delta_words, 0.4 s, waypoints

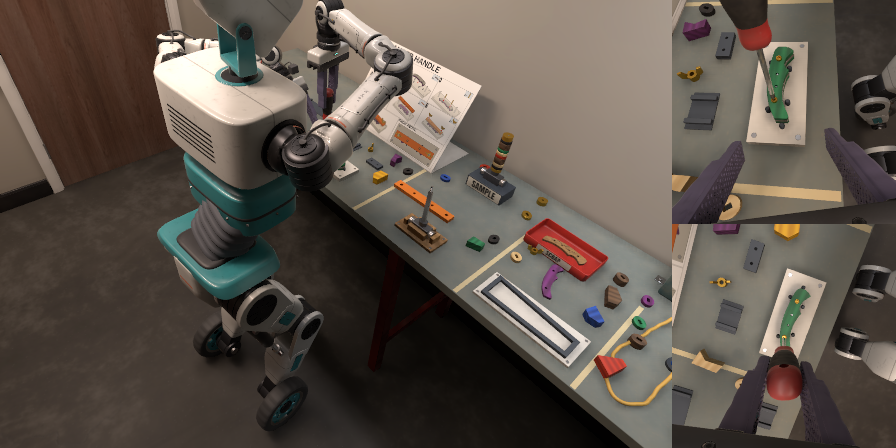R 5 680 1231, 0 100 0, -64 0 -77, 33. L -57 819 1272, 44 82 -36, -63 0 -78, 90. Base. Camera 889, 3 70 72, 100 -5 0

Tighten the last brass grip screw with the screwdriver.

R up 1 near 2 ccw 51 close 33 B500500500
